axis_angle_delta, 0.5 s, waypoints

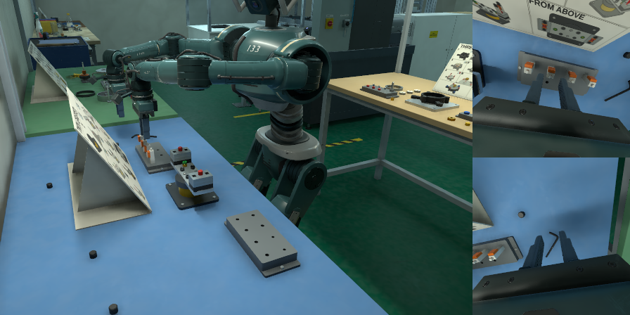R 481 -359 107, 0 1 -100, 1 -100 -1, 30. L 444 -91 108, 1 -1 -100, 2 -100 1, 30. Base. Camera 660 1094 556, -38 -82 -42, -91 42 1

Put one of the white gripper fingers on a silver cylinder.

right position: 0.0 0.0 0.0; rotation: -0.58 0.51 -0.63 0.9
left position: -0.4 0.0 -4.5; rotation: 0.36 0.41 0.84 1.1
base: 0.0 0.0 0.0
